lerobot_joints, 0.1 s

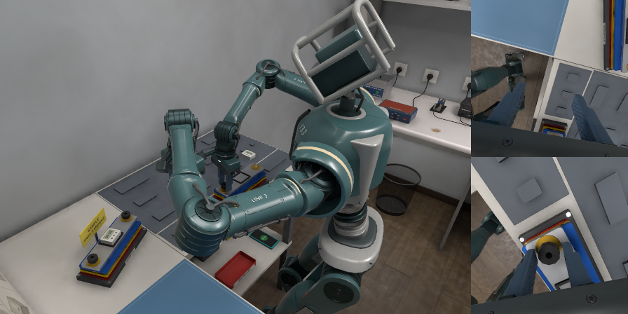R joints 102 12 -112 104 -83 68 28, 384 2 86, 1 0 -100, 86 -50 1, 35. L joints 114 67 -95 120 -73 100 -48, 366 278 250, 0 0 -100, 98 -22 0, 63. Torso joints 422. Base. Camera -73 918 849, 35 -77 -54, -91 -42 2
{"right_j1.pos": 102.1, "right_j2.pos": 12.4, "right_j3.pos": -112.3, "right_j4.pos": 103.9, "right_j5.pos": -83.2, "right_j6.pos": 68.3, "right_j7.pos": 28.2, "right_grip.pos": 32, "left_j1.pos": 113.7, "left_j2.pos": 67.0, "left_j3.pos": -94.7, "left_j4.pos": 120.3, "left_j5.pos": -73.1, "left_j6.pos": 99.9, "left_j7.pos": -48.1, "left_grip.pos": 58, "t1.pos": 422.1, "forward.pos": 0.0, "left.pos": 0.0, "turn_left.pos": 0.0}

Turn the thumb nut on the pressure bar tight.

{"right_j1.pos": 101.4, "right_j2.pos": 12.4, "right_j3.pos": -111.4, "right_j4.pos": 103.7, "right_j5.pos": -83.7, "right_j6.pos": 69.5, "right_j7.pos": -1.3, "right_grip.pos": 32, "left_j1.pos": 113.8, "left_j2.pos": 66.9, "left_j3.pos": -94.6, "left_j4.pos": 120.2, "left_j5.pos": -73.1, "left_j6.pos": 100.0, "left_j7.pos": -48.1, "left_grip.pos": 58, "t1.pos": 421.5, "forward.pos": 0.0, "left.pos": 0.0, "turn_left.pos": 0.0}
